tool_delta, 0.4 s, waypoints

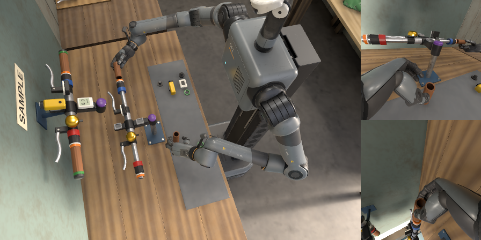R -292 1192 842, -10 -35 -93, -69 70 -19, 24, tips 17 26 123, 25 66 124, 6 67 125, -14 43 56. L 26 1249 457, -11 71 69, 99 0 15, 44, tips 17 -16 123, 26 -77 124, 6 -77 124, -13 -40 67. Base. Camera 2210, 3 91 41, 100 -3 0

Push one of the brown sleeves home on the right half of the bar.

R500500502500500500485t503525492i499488496m500487495r500500500 L500500500500500500501t500500500i500500500m500500500r500500500 B500500500
